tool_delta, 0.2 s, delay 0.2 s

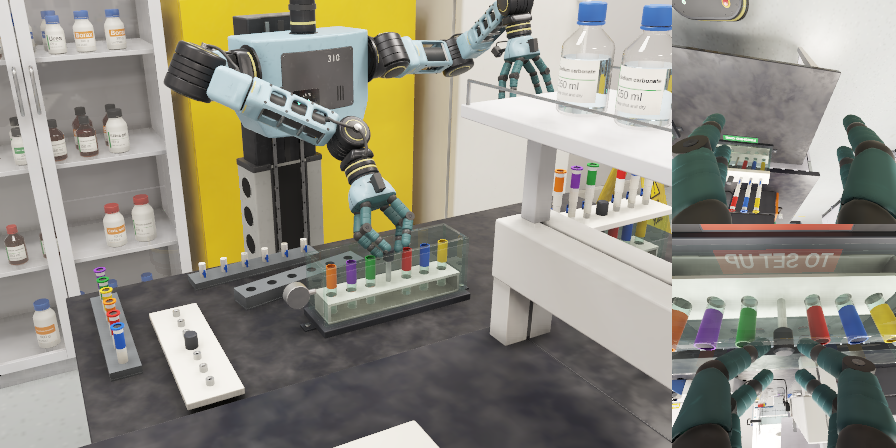R 87 484 1085, 33 75 -58, 89 -5 44, 25, tips 19 -20 131, 19 21 131, -19 20 131, -19 -19 131. L 461 322 1631, 14 97 -22, 84 0 54, 112, tips 19 66 131, 19 -66 131, -19 -66 131, -19 66 131. Base. Camera 615, -1 38 93, 100 3 0

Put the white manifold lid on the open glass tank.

R488500486500500500499t500501500i500499500m500500500r500500500 L500500500 B500500500
